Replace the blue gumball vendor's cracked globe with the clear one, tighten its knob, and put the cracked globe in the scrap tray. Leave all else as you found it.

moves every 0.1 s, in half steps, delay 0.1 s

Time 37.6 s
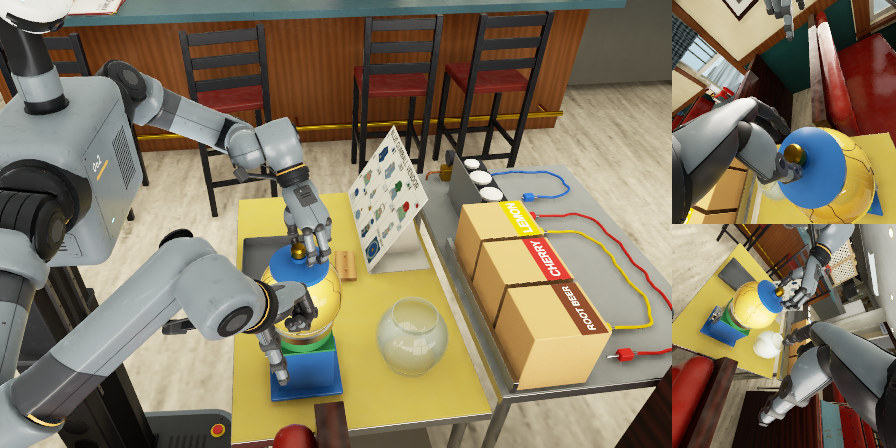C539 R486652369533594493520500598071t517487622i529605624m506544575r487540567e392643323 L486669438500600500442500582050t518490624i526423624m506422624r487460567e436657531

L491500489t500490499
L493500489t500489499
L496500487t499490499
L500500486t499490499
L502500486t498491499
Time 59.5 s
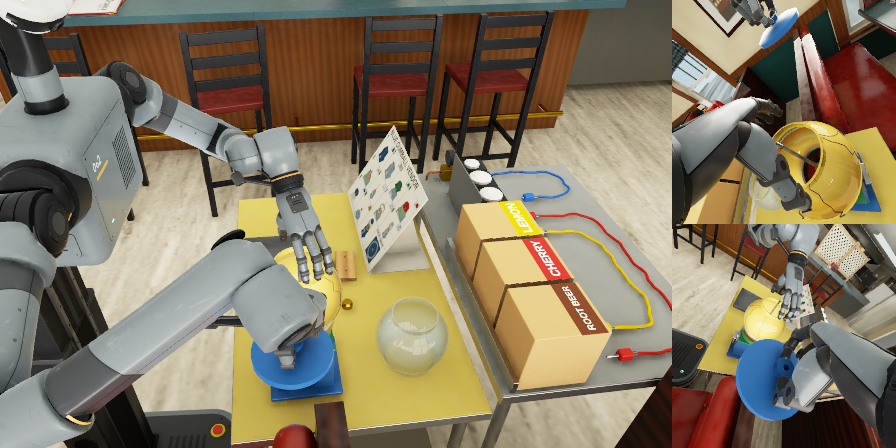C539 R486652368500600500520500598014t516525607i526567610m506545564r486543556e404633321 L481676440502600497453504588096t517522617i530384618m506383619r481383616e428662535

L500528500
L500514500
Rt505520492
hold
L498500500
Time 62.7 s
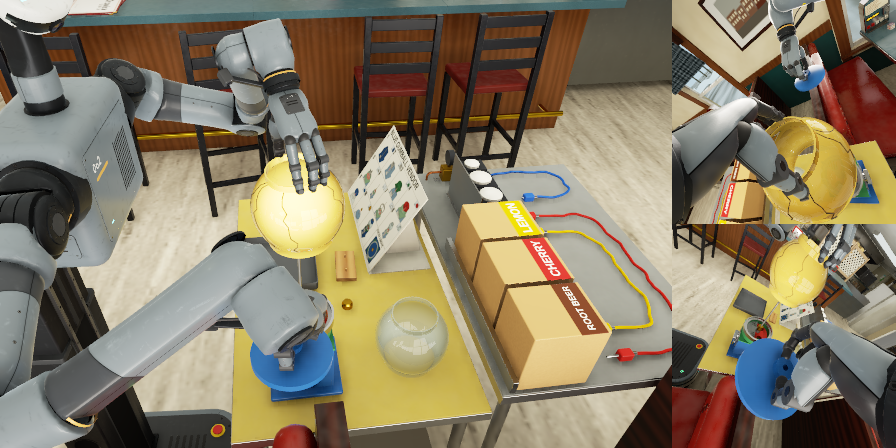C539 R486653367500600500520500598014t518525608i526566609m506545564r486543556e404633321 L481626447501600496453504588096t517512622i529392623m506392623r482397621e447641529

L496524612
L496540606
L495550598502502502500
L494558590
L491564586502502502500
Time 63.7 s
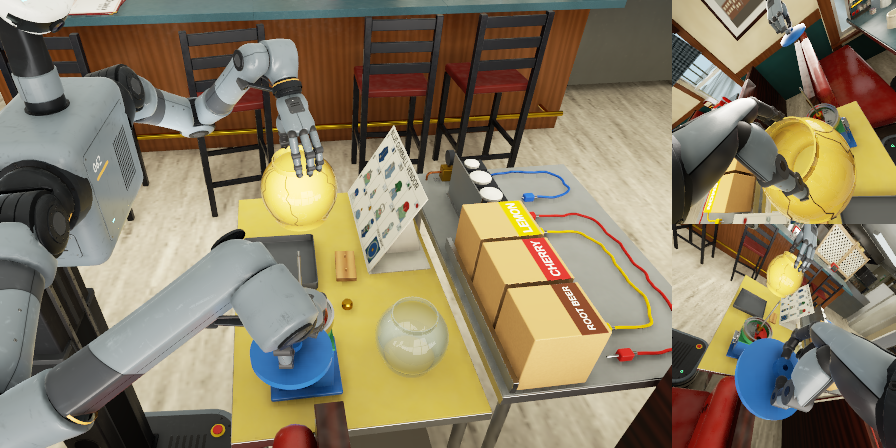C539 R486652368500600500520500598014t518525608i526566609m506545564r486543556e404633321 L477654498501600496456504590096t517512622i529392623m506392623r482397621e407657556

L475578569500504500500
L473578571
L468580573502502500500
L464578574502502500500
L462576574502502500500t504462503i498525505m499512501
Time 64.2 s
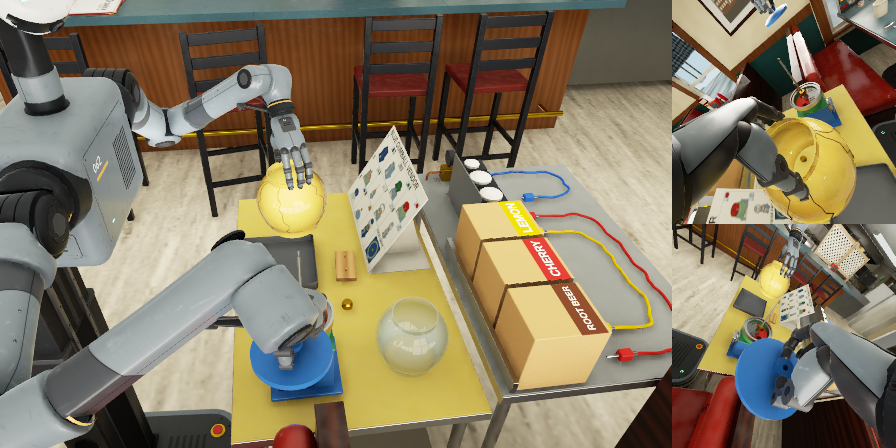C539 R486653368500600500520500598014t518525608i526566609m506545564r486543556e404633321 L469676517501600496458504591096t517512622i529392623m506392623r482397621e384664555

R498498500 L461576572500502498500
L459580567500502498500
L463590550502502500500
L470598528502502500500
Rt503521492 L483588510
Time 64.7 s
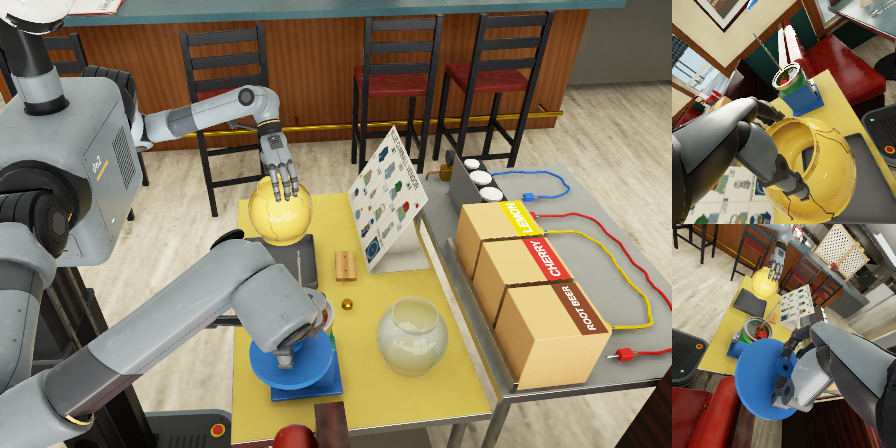C539 R486652368500600500520500598014t518525608i526566609m506545564r486543556e404633321 L459699534501600496460504592096t518513622i529392623m506392623r482397621e367666551

L494566501
L500534498
L500510500
hold
Lt502462503i498525505m499512501
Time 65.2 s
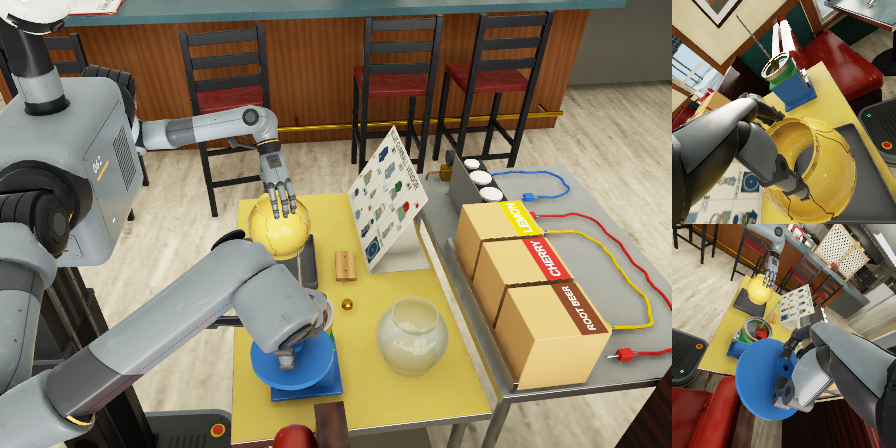C539 R486653368500600500520500598014t517525608i526566609m506545564r486543556e404633321 L457711534501600496460504592096t518513622i529392623m506392623r482397621e364668548

hold
hold
L497520496
L495540493
L493552495
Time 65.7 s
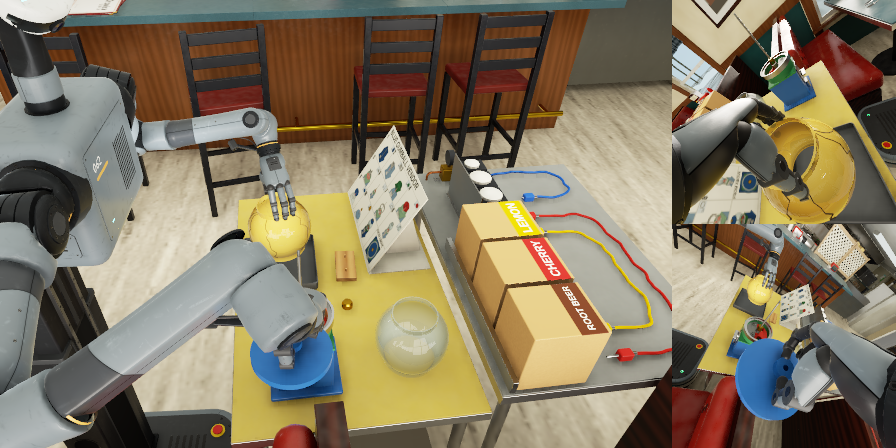C539 R486652368500600500520500598014t517525608i526566609m506545564r486543556e404633321 L457714534501600496460504592096t517513622i529392623m506392623r482397621e363668548

L494554497e498514482
L498546500
L500532498
L500514500
hold
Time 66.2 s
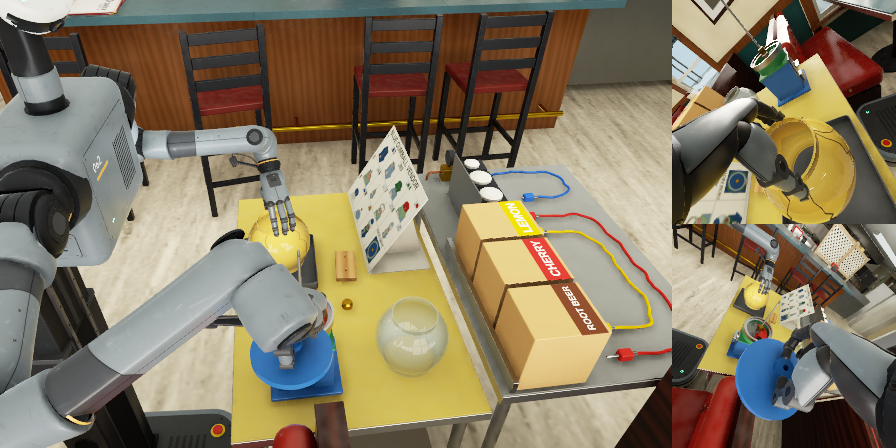C539 R486652368500600500520500598014t517525608i526566609m506545564r486543556e404633321 L456726533501600496460504592096t517513622i529392623m506392623r482397621e363671544

hold
L498498500
L498502500t504463504i498525505m499512502
L500506500
L500508500
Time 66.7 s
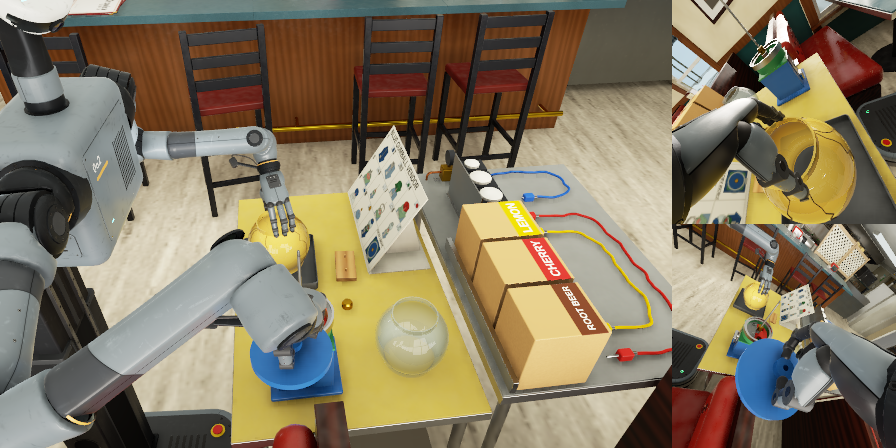C539 R486652368500600500520500598014t517525608i526566609m506545564r486543556e404633321 L456726533501600497460504592096t517513622i529393623m506392624r482397621e363671544

L500506500
L500506500t503461504i498523505m499510501
L500506500
L500506500
L498506500
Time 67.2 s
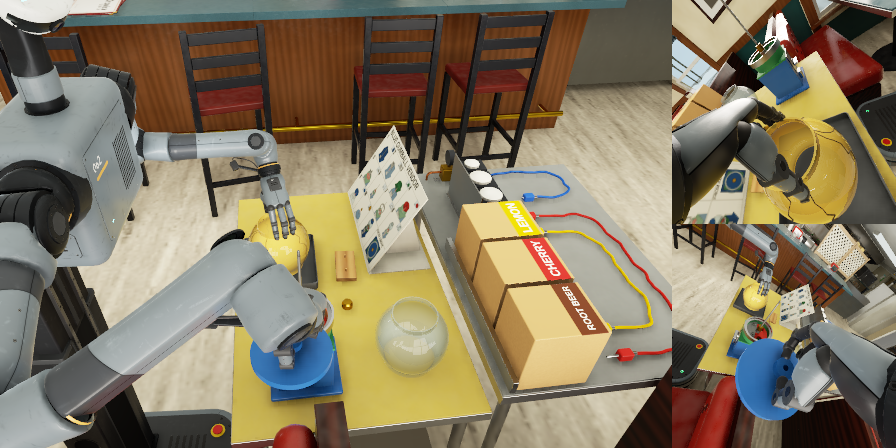C539 R486652368500600500520500598014t517525608i526566609m506545564r486543556e404633321 L456729533501600496460504592096t517514621i529393623m506393624r482397621e363671544

L498508500
L498510500
L498498500
hold
hold
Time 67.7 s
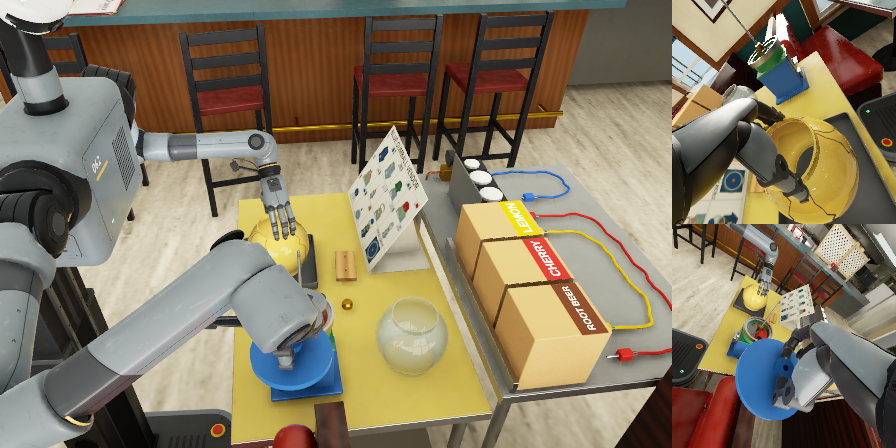C539 R486653368500600500520500598014t517525608i526566609m506545564r486543556e404633321 L456729533501600496460504592096t517514621i529393623m506393624r482397621e364672544

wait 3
Lt502481504i499511503m499505500
Lt501500500i500499500m500501500
Lt500501500m500499500r500499500
Lt500501499i500499500m500499499r500498500
Lt499501499i500498499m500498499r500497500
Lt499502498i500497498m500497498r500497500
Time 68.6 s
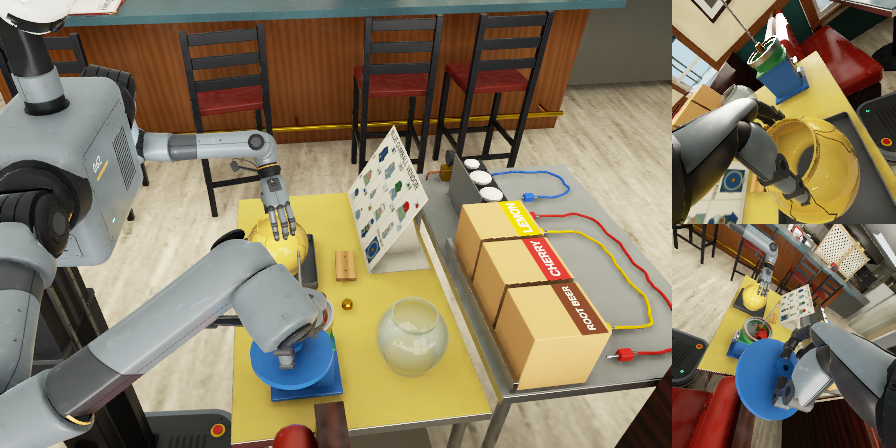C539 R486652368500600500520500598014t517525608i526566609m506545564r486543556e404633321 L456729533501600496460504592096t517517620i529392623m506391624r482395621e363672544

Lt499508496i501491495m500492495r499489495
Lt500507497i501492495m500493496
Lt500504498i501495497r499493495
Li500499499
L500486500r500499499
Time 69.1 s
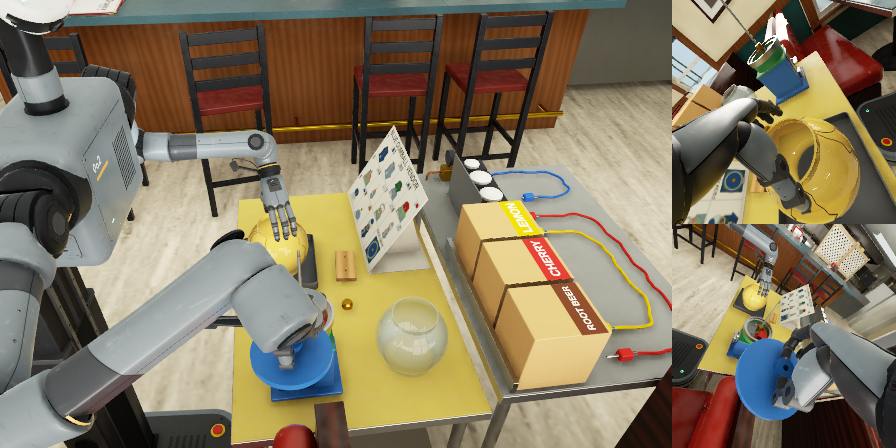C539 R486652368500600500520500598014t517525608i526566609m506545564r486543556e404633321 L456729533502600497460504592096t516523617i530383618m506383619r481384616e363671544

L498462500
L509442489499496496500
L528432471499492490500
L547442452498488484500
L563464437497486477500
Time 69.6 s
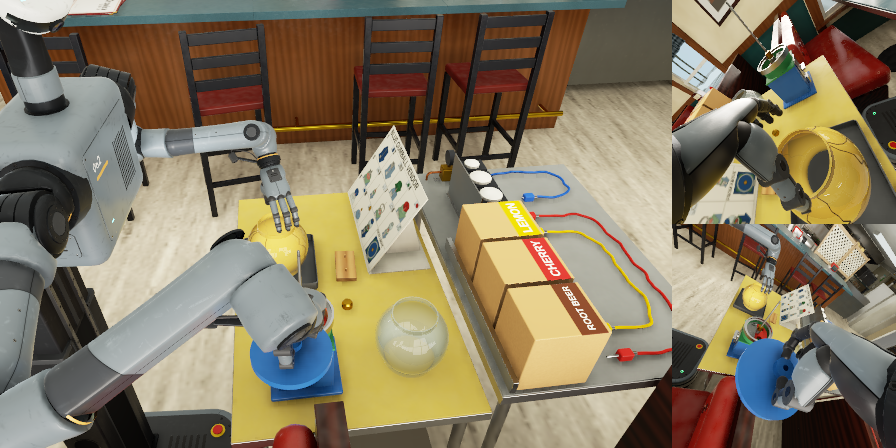C539 R486652368500600500520500598014t517525608i526566609m506545564r486543556e404633321 L458720532504600496459505591096t516523616i530384617m506383619r481383615e363671544

L573482431495482475500
L576488427495482475500
L576492427495482477500e531536450
L576492427494482481500
L578492427494482483500
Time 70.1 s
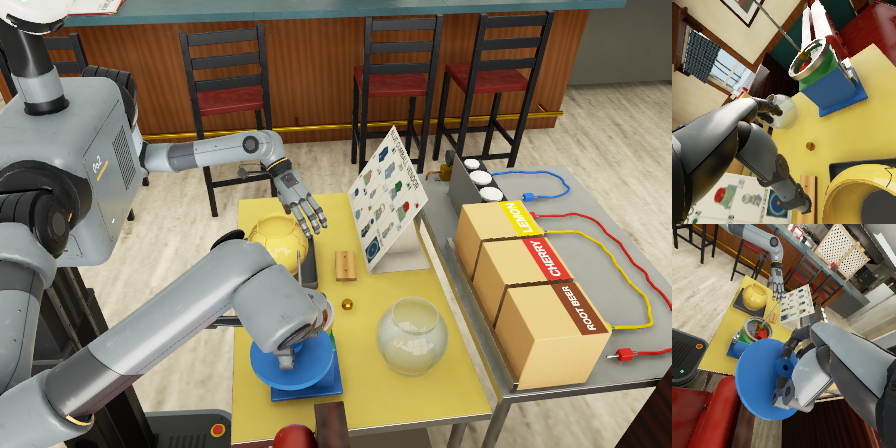C539 R486652368500600500520500598014t517525608i526566609m506545564r486543556e404633321 L479712512526597495447518583096t516523616i530384617m506383619r481383615e369678535

L578492427494482487500
L578492427493482493500
L578492427494482497500e565522436
L580494426496482501500e573516437
L580494426496482503500e580504460
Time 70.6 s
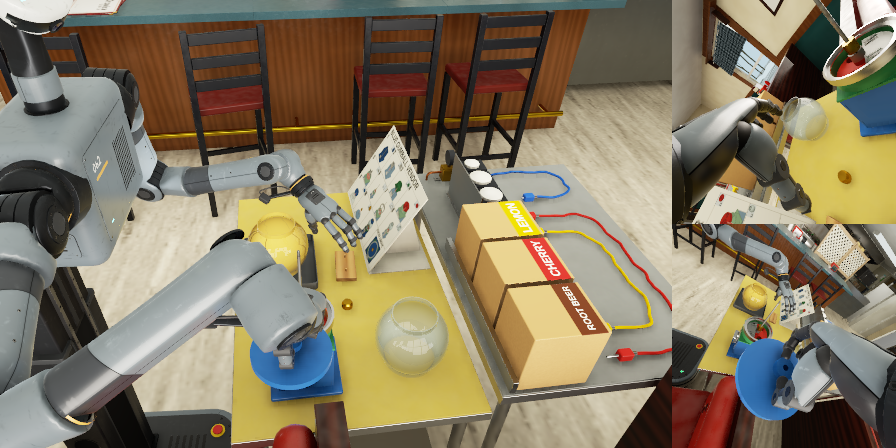C539 R486652368500600500520500598014t517525608i526566609m506545564r486543556e404633321 L500710493534594495436527571096t516523616i530384617m506383619r481383615e383685521

L580492426495482507500e587492479
L580492428496482514500e598480492
L582492428498482518500e606472488
L584494428497482520500e613462484
L584494426497482522500e619446485
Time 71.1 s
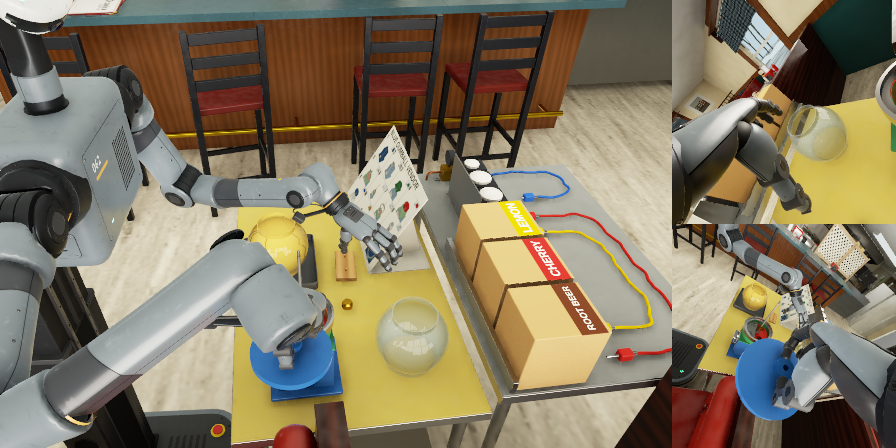C539 R486652368500600500520500598014t517525608i526566609m506545564r486543556e404633321 L521708473525597497422522559096t516523616i530384617m506383619r481383615e408682514

L584494428499480524500e623428482
L574498439501482522500e608424476
L556506455500486518500e580436472
L533510476501492510500e547458480
L513506492
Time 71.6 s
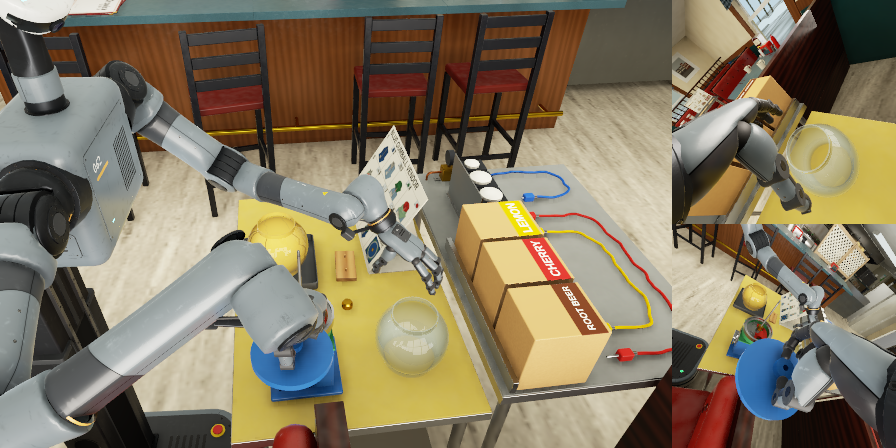C539 R486653367500600500520500598014t517525608i526566609m506545564r486543556e404633321 L540708455505600498411505546096t516523616i530384617m506383619r481383615e437665508

hold
hold
hold
L507524493e510490499
L516548484e518482486
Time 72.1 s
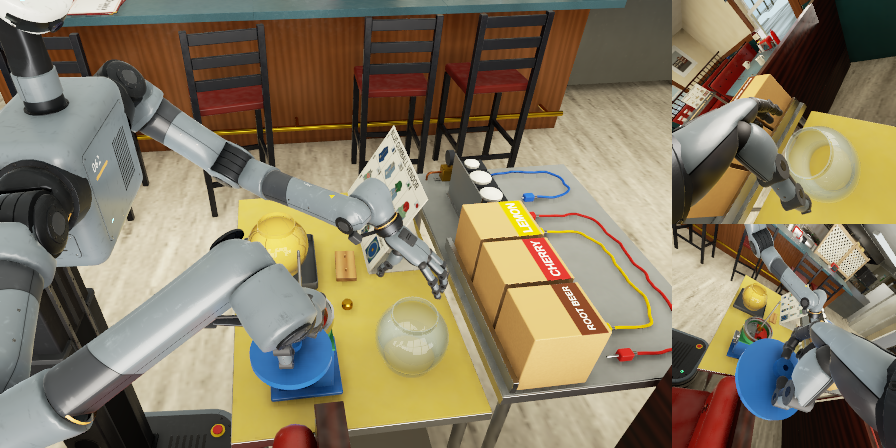C539 R486652368500600500520500598014t517525608i526566609m506545564r486543556e404633321 L542708454504600499411504544096t516523616i530384617m506383619r481383615e439663507

L522570483e519482464
L520580484
L511568491
L504548497
Rt503520493 L500534500498498500500
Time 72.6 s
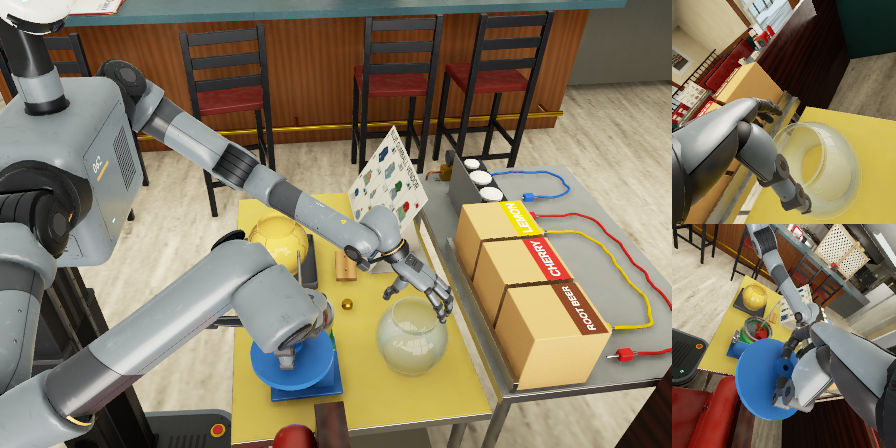C539 R486653368500600500520500598014t517525608i526566609m506545564r486543556e404633321 L546725450503600499411503545096t516523616i530384617m506383619r481383615e443659497

L500528500
L500516500
hold
L500500500
hold
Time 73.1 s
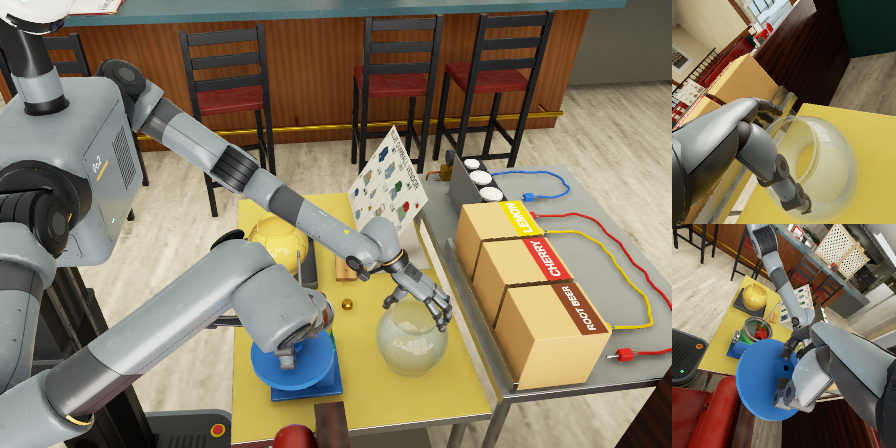C539 R486652368500600500520500598014t515525608i526566609m506545564r486543556e404633321 L546731450503600498410504544096t516523616i530384617m506383619r481383615e444657493

Lt501497501i500504502m500503502r500502502
L496500501t501492504i499509505m500508505r501507505
L496502503t500489506i499512507m500512506r501512506
Li499511505m500512503r501513504
Rt506521493 Li500500499m500512501r501512502
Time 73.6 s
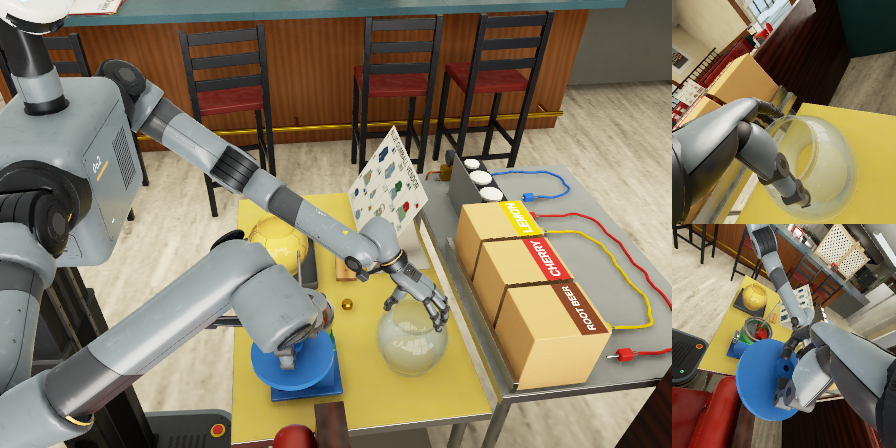C539 R486652368500600500520500598014t515525608i526566609m506545564r486543556e404633321 L546732450503600498410504544096t517517620i529391622m506390623r482390619e444658493

L498502502t500487503i500506502m500503500r500503500
Lt501470505i499513504m500505501
Lt501458504i499521505m500510502
Li499523505m500513502
Lt502458504i498529506m500520501r500508501
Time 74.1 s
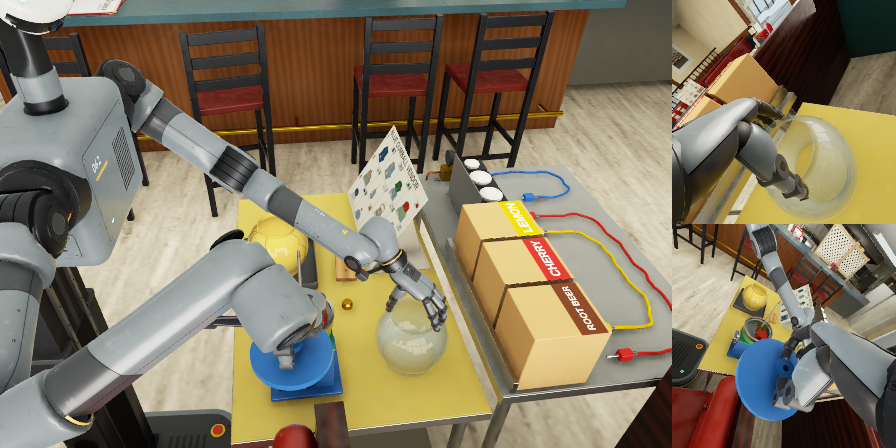C539 R486652368500600500520500598014t516525608i526566609m506545564r486543556e404633321 L545731451503600498410504544096t516511622i529392622m506391624r482397621e443658494

Li498529506
Li498529506
hold
hold
L498478502
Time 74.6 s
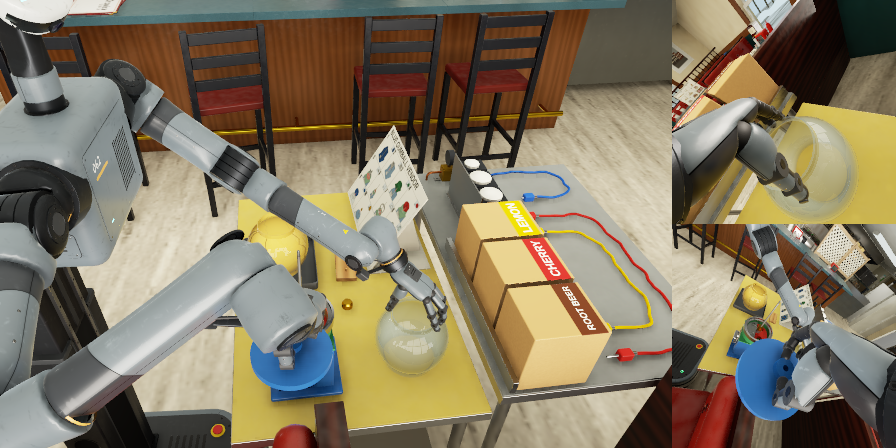C539 R486652368500600500520500598014t516525608i526566609m506545564r486543556e404633321 L546731450503600498410503544096t516514621i529393623m506393624r483400621e444658494

L498448502
L500416500500502498500t503455504i498526505m500517501
L494394499501502496500
L484386500499506494500e496500560
L474388499495510491500e492500563
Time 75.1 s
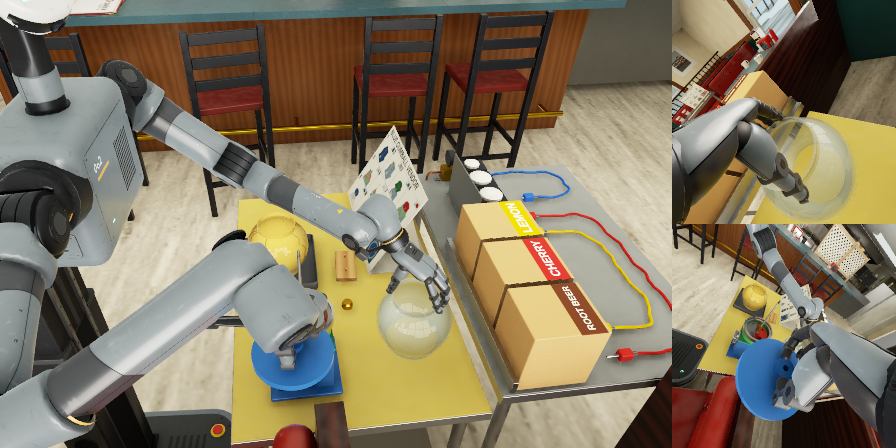C539 R486653368500600500520500598014t516525608i526566609m506545564r486543556e404633321 L545713451505600498411505545096t516514621i529394623m506393624r483400621e442660502

L464394497494512487500e484508558
L460394497494514485500e481510554
L456396496496516485500t504455504i498526505r500506501
L454394496496516487500
L454394494495516489500
